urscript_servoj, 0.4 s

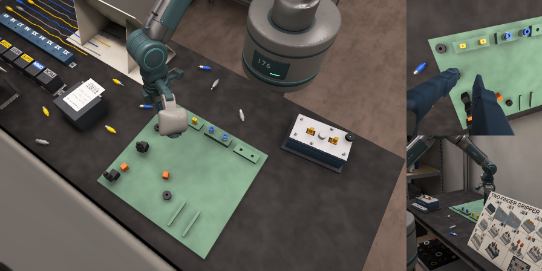R joints 17 41 92 11 47 7, 623 -142 97, 6 13 -99, 51 85 15, 33. Torso joints 220. Base. Camera 948 195 810, -41 -27 -87, -53 85 -1
servoj([0.2937, 0.7113, 1.5973, 0.1996, 0.8161, 0.1147])
rq_move(162)
set_torso([0.220])
set_base([0.000, 0.000, 0.0000])

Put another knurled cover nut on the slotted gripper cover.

servoj([0.3440, 0.8372, 1.4981, 0.2036, 0.7896, 0.0570])
